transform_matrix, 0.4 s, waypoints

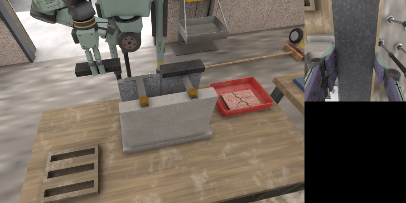R 513 -62 308, 0 0 -100, -96 -26 0, 51. Base. Camera 1032 190 711, -66 -8 -75, -8 100 -4
matrix: 0.263 -0.965 0.001 0.513 -0.965 -0.263 -0.004 -0.062 0.005 0.000 -1.000 0.308; gripper: 0.051
base: 0.000 0.000 0.000

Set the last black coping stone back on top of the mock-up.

matrix: 0.263 -0.965 0.003 0.521 -0.965 -0.263 0.000 0.043 0.001 -0.002 -1.000 0.306; gripper: 0.042
